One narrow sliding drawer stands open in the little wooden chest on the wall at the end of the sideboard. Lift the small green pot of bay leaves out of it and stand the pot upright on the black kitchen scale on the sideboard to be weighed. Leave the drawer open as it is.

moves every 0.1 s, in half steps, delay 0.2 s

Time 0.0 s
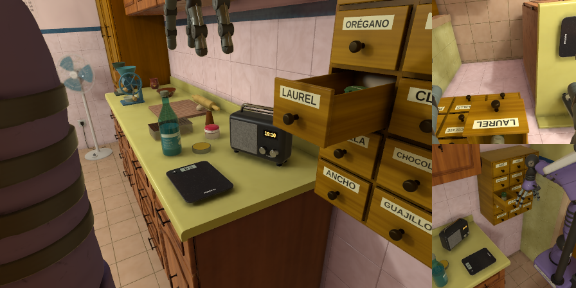C525 R492507358500600500460500592126t518426647i518574647m482574647r482426647e464487293

hold
R509500503500500498500t500506500i500494500m500494500r500506500
R523502507499500496500t500512500i500489500m500489500r500511500
R549504515501500492500t500511500i500489500m500489500r500511500
R574506523502500486500t500509499i500490499m500490499r500510499
R591508528501498480500t500506500i500489500m500489500r500511500
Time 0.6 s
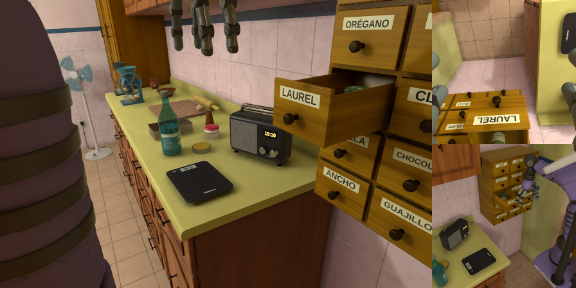C525 R496507359502600500460501592114t518435647i518565647m482565647r482435647e464487294

R598510531503498477500t500505500i500489500m500489500r500511500
R602510531503500477500t500505500i500488500m500488500r500512500
R602510529502500475500t500507500i500489500m500489500r500511500
R602512531502500473500t500508500i500489500m500489500r500511500
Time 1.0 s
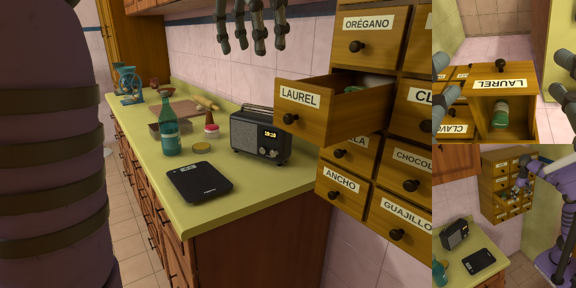C525 R517509366517599502460505591093t518444647i518552647m482552647r482448647e468487302

R602510531502498473500t500508500i500490500m500490500r500510500
R602514531502498475500t500509500i500495500m500495500r500505500
R602518533502498475500t500509500i500496500m500496500r500504500
R596526532503498477500t500509500
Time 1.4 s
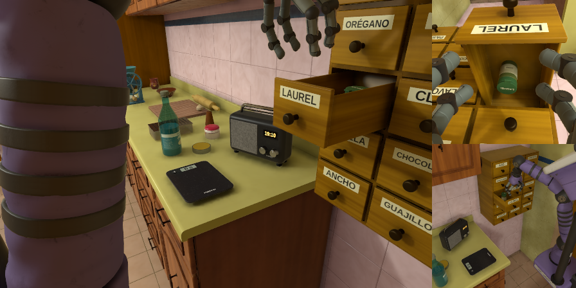C525 R540511372534594503461512591070t518453647i518539647m482539647r482461647e473489310

R585534529503500479500t500502500i500491499m500491499r500509499
R564534522502500486500t500510498i500479496m500479496r500521496
R539532514503500491500t500504499i500496499m500496499r500504499
R517522507t500501500i500508501m500508501r500492501
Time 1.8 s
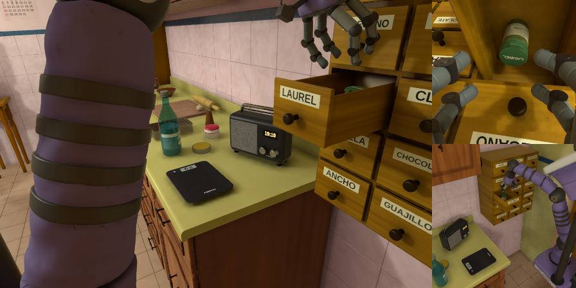C525 R561518379548588504462517591055t518462647i518533646m482533646r482467646e479492318

Rt500496501
hold
hold
Ri500501500m500501500r500499500
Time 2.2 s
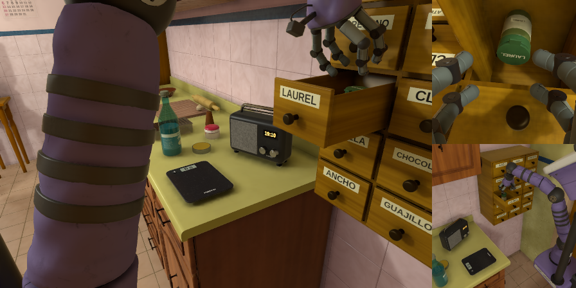C525 R564521381550586505463517591055t518464646i518535647m482535647r482465647e480492319

hold
R500502500t500503500i500497500m500497500r500503500
R505510503t500504499i500494499m500494499r500506499
R509522505t500514498i500480496m500480496r500520496
R515538508t500502500i500497500m500497500r500503500
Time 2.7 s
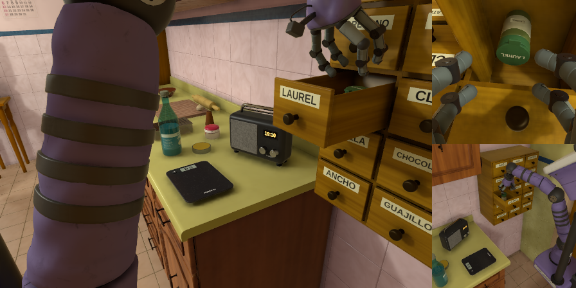C525 R564522381550586505463516591055t518465647i518535647m482535647r482465647e480492319

R520546509t500510499i500488498m500488498r500512498
R518544509t500495501i500508502m500508502r500492502
R511536506
R505528503
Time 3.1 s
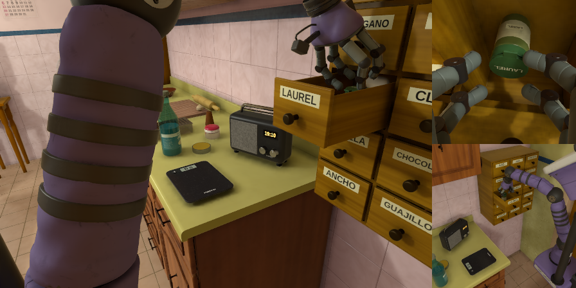C525 R568530383550586505463516591033t518474646i518523645m482523645r482477645e481493320

R502524502
R500520502
R500516502
R500508500
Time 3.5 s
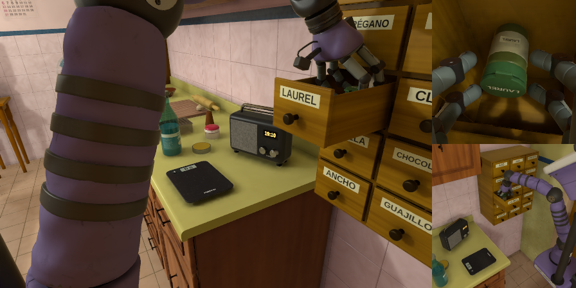C525 R569537384550586505463516591048t518468646i518532647m482532647r482468647e481493320

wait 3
Ri500499500m500499500r500501500
Rt500505500i500495500m500495500r500505500
hold
Rt500505500i500495500m500495500r500505500
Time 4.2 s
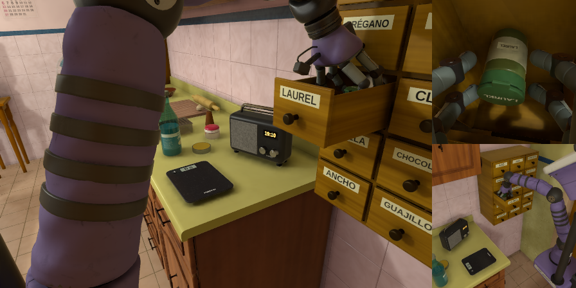C525 R569538384550586505463516591048t518468646i518531647m482531647r482469647e481493320

Rt500505500i500495500m500495500r500505500
Rt500505500i500495500m500495500r500505500
Rt500505500i500495500m500495500r500505500
Rt500505500i500498500m500499500r500500499
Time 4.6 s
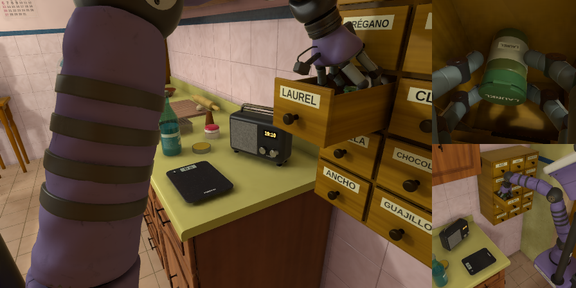C525 R569538384550586505463516591034t518475646i518525647m482525647r482474647e481493320

Rt500505501i500500499
Rt500505500r500501499
Rt500502499i500494498m500494498r500506499
Rt500506497i500487497m500486496r500513497
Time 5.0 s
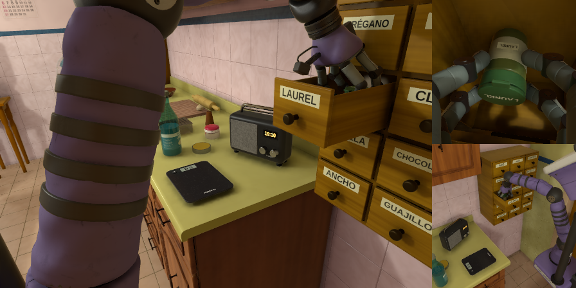C525 R569538384550586505463516591028t518481647i518524647m482524647r482474646e481493320

Rt500508496i500484495m500483494r500516495
Ri500486496m500485495r500515496
hold
Ri500486496
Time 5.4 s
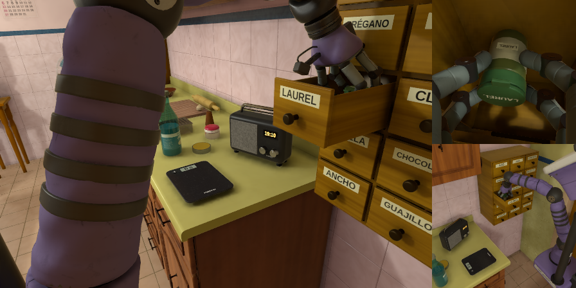C525 R569538384550586505463516591024t519482646i518522646m482522646r482476646e481493320

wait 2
R493494497
R487482494500500498500
R476468490
R466460487
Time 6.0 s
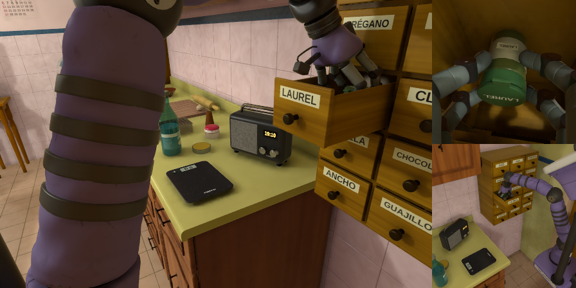C525 R569538384550586505463516591024t519482646i518522646m482522646r482476646e481493320

R455450485t500509497i500485495m500485496r500516496
R447440484t500510497i500483494m500483495r500518495
R440430493t500511496i500481493m500481494r500520494
R438424508i500480492m500480492r500520493
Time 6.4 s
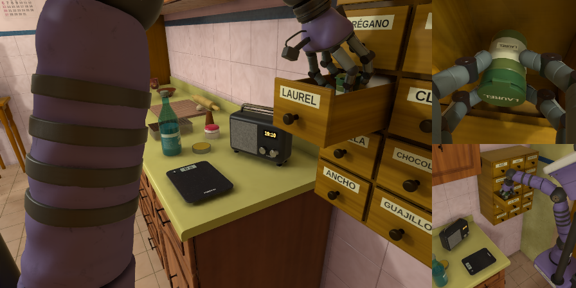C525 R563531381551586505463517591024t519482646i518522646m482522646r482476646e477491315

R438430530t499511495
R437440552498498502500m500481493
R436464569498496502500
R435492577500494502500e492518554
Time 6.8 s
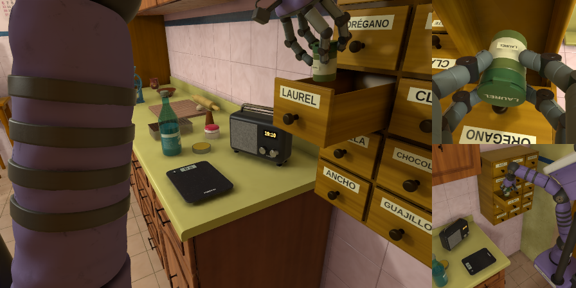C525 R548514382551586505463517591023t519483646i518521646m482521646r482476646e474490314

R437516575500492500500
R436536573500492502500
R439554564500492502500
R444566555500490502500
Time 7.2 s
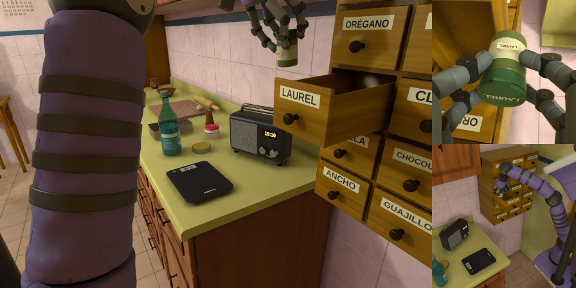C525 R534511398550586507459517589023t519483646i518521646m482521646r482476646e473494326

R443572547498490502500
R446576543498492502500
R446580541500492502500
R445580539500490502500
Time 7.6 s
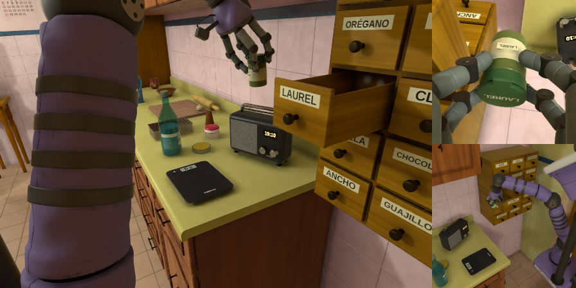C525 R521525411548587509452517586023t519483646i518521646m482521646r482476646e469495329

R447580537500490502500
R449584538500490502500
R451584536500490502500
R449584534501492504500
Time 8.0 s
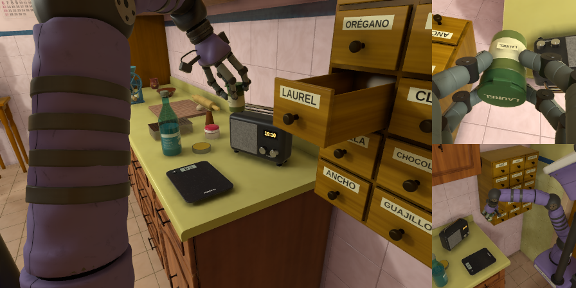C525 R509543420546588512446517583023t519483646i518521646m482521646r482477646e466495331

R449584534501492504500
R451586536500490502500
R453586534500490502500
R451584534498492502500e480524538
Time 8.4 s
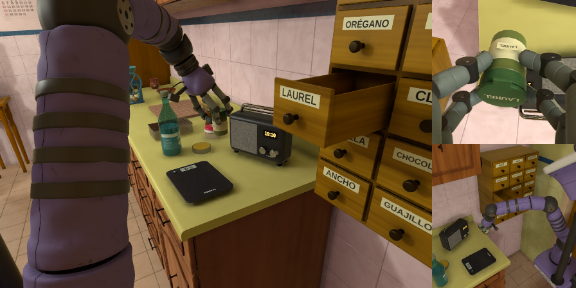C525 R497562428544589515441515579023t519483646i518521646m482521646r482477646e463498336

R453584534498492502500
R453586534500492502500
R462586528500492502500
R471584521
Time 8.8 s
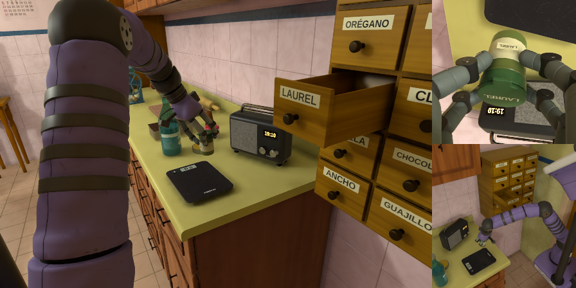C525 R486581436542589517436516575023t519483646i518521646m482521646r482477646e460503345

R482570513
R491548505502498500500
R496526501t500511496i500479491r500519494
R500508498
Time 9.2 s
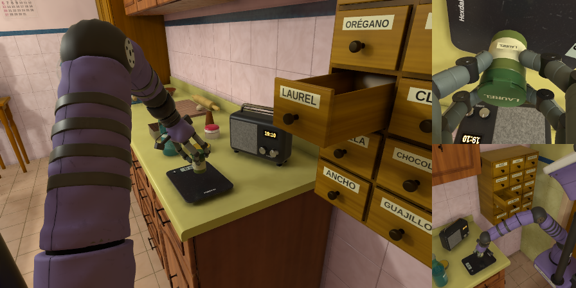C525 R480599441540590519433515573023t519483646i518521646m482521646r482477646e457510353

hold
hold
hold
hold
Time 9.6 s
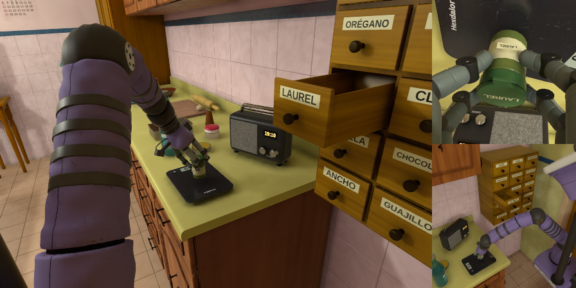C525 R479603441540589520432515572023t519483646i518521646m482521646r482476646e456510354

R500508500
R500516500
R500518500
R500516498
R500514498
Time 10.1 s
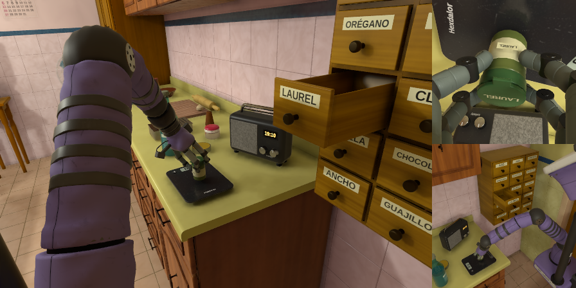C525 R479605441540589520432515572023t519483646i518521646m482521646r482476646e456511354

R500510500
R500504500
hold
R500502500
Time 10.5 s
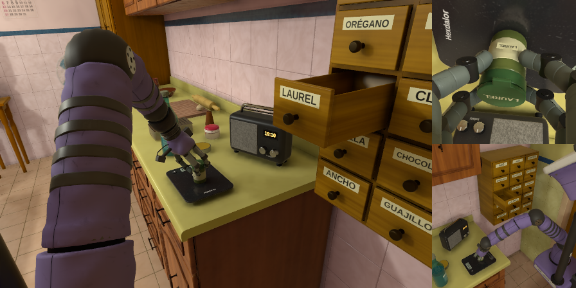C525 R479608441540589520432515572023t519483646i518521646m482521646r482476646e456512355

hold
Rt499508497i501484494m501486495r501514496
Rt500503499i500494498m500495499r500505499
Rt500499500i500501500m500501500r500499500
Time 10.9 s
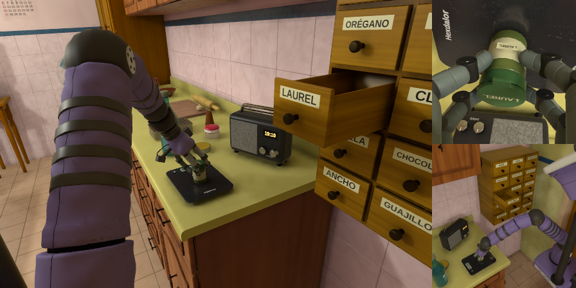C525 R479608441540589520432515572023t519483646i518521646m482521646r482476646e456512355

Rt500499500i500502500m500501500
Rt500498500i500502500m500502500r500499500
Rt500498500i500503500m500502500r500498500
Rt500492500i500506500m500505500r500495500
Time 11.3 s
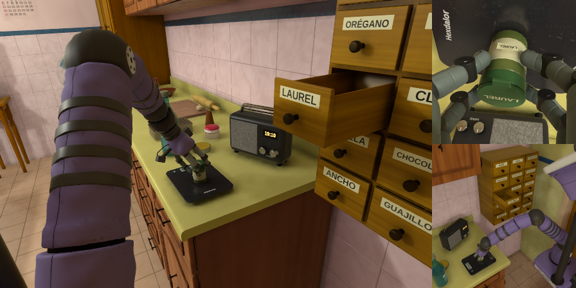C525 R479608441540589520432515572026t519481646i518523646m482523647r482474646e456512355

Rt500487500i500511500m500510500r500489500
Rt500483500i500515500m500515500r500485500
Rt500482501i500518501m500518500r500482501
Rt500482501i500519501m500518500r500482501
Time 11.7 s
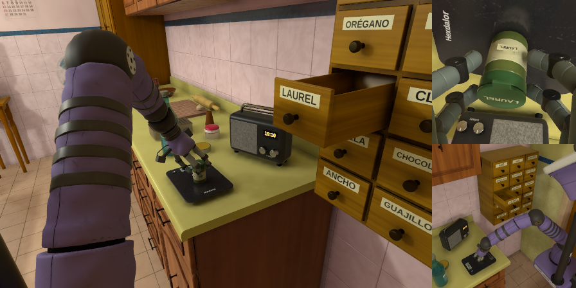C525 R479608441540589519432515572045t519470646i518531646m482530647r482467646e456512356

Ri500512500r500489500
Rr500496499
hold
R500496498
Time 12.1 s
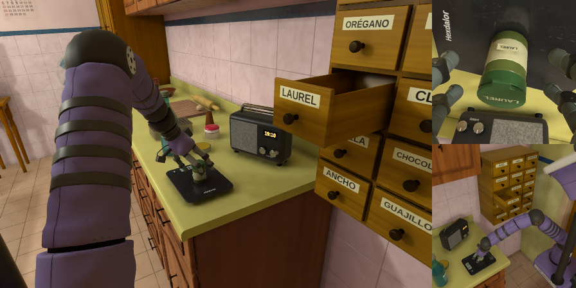C525 R479608441540589520432515572084t519450647i518550647m482549647r482448647e456512355

R493486495
R485470492
R476444490
R472420488
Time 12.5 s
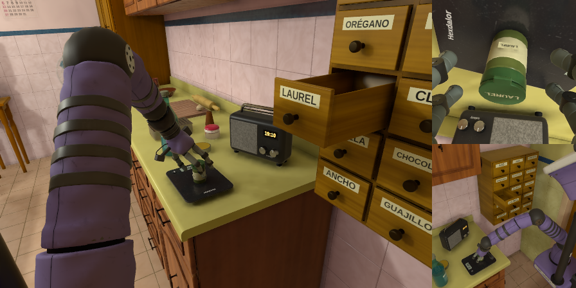C525 R478606440540589520432515572085t519450647i518551647m482550647r482449646e456511355

R472410486
R474414488
R481432493
R489456496
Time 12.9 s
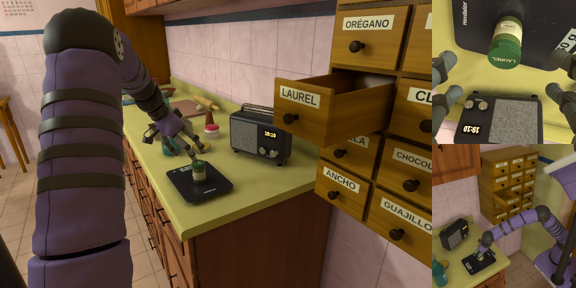C525 R473589437540589520432514572085t519449647i518551647m482550647r482449646e455506348

R495480497
hold
hold
hold
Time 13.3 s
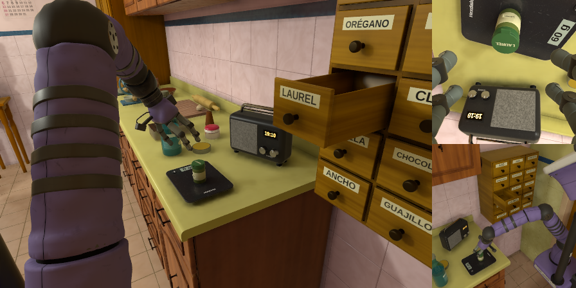C525 R470581436540589520432515572085t519449647i518551647m482550647r482449646e455503344

hold
hold
R500498500
hold
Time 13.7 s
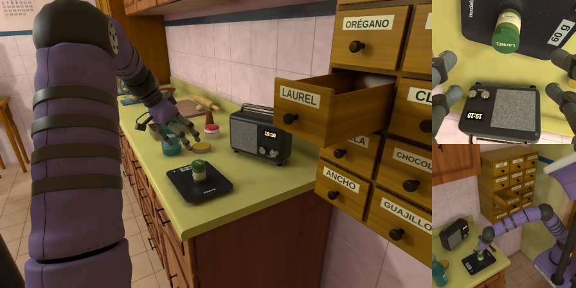C525 R470581436540589520432515572085t519449647i518551647m482550647r482449646e455503344

hold
hold
hold
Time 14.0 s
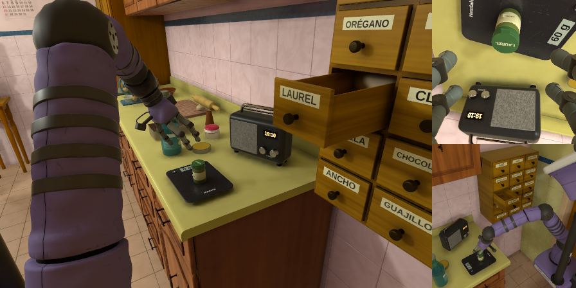C525 R470580436540589520432515572085t519449647i518551647m482550647r482449646e455503344

hold
hold
hold
hold
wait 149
done
